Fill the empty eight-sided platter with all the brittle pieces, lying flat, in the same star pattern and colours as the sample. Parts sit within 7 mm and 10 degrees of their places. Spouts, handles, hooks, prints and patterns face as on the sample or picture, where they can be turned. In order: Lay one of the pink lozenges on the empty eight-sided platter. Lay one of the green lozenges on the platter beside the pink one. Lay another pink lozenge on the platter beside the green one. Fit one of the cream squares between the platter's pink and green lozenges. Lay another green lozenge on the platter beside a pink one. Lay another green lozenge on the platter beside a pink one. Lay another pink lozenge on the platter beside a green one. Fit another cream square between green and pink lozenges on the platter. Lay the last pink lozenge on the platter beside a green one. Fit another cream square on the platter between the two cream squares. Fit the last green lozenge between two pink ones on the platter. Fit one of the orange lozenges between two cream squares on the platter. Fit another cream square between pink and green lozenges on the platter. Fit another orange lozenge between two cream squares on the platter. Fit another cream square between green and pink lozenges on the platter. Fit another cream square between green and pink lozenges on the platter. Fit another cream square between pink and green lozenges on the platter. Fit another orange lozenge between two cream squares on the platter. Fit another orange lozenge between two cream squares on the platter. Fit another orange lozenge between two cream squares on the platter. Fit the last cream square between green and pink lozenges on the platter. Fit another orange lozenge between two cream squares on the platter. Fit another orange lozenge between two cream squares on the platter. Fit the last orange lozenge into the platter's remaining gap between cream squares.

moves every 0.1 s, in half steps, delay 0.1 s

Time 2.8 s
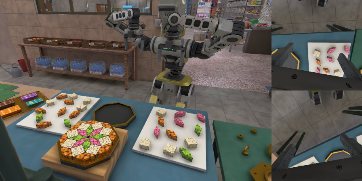C527 R498564518500600500584500446110e457522576 L546569463500600500584500446110e617526456

hold
B500500496
B500500485
B500500470
L497500501 B500500456
R499500502 B500500445
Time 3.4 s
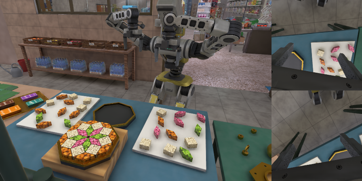C527 R495564523500600500581500441110e458522581 L540569465500600500581500441110e612526454

R499500502 B500500436
R499500502 L499500502 B500500431
B500500429
B500500431
B500500436
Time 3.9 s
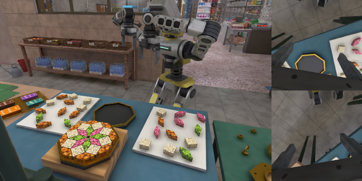C527 R488564544500600500563500422110e466522609 L517569476500600500563500423110e585526447

B500500444
B500500454
L501500498 B500500467
B500500482
R501500498 B502500495
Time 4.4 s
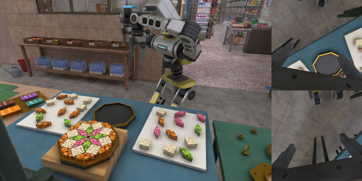C527 R487564559500600500548500413110e478522629 L503569487500600500549500413110e562526447

L501500498 B510500500
R499500497 B521500501
B533500500
B543500500
B551500500
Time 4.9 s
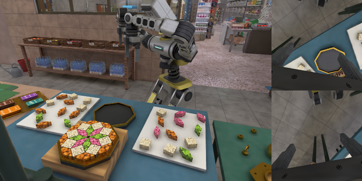C527 R477564554500600500548500412110e471522625 L493568482500600500548500412110e554526443

B557500500
B562500500
B564500500
B564500500
B561500500
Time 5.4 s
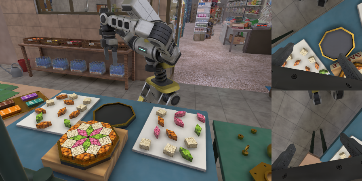C527 R448564538500600500548500412110e443522610 L464569466500600500548500412110e526526428

B557500500
B550500500
B542500500
B532500500
B522500500
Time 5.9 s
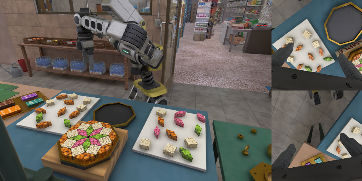C527 R422564523500600500548500412110e414522594 L438569451500600500548500412110e497526412

B510500500
B502500503
B500500513
B501500525
L500502496 B502500537
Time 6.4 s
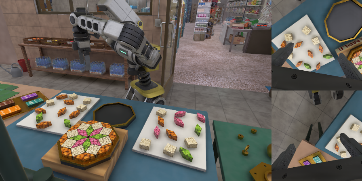C527 R420564520500600500551500414110e410522591 L438568449500600500551500414110e496526410

R499500497 B503500547
B503500556
B504500563
B504500569
R501500498 B504500573
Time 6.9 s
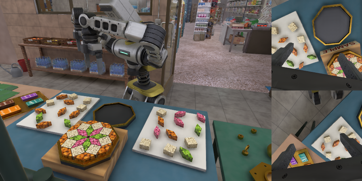C527 R421564501500600500567500426110e398522571 L454569435500600500567500426110e517527410

L503500499 B504500576
B504501576
B504501574
B504500571
B503500566
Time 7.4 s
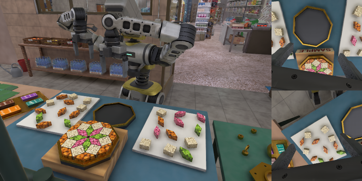C527 R430564476500600500586500448110e388522537 L480569423500600500586500448110e548527416

B503500558
L499500502 B503500550
R499500502 B502500540
B501500529
B501500518
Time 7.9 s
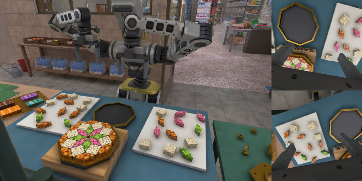C527 R439564462500600500594500466110e386522511 L498569419500600500594500466110e568527427

L498498499
R497500501 L496500498
L497500501
hold
hold
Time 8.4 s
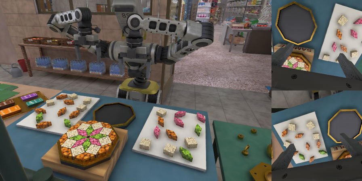C527 R440564461500600500595500468110e386522507 L500569419500600500595500468110e570527428

hold
R499502497500502500460 L503502499500498500460
R495512488500512500460 L518510500500492500460
R492522477500522500460 L536520501500486500460
R488534467500530500472 L554530501500482500469
R486542458500536500500 L565538501500478500500
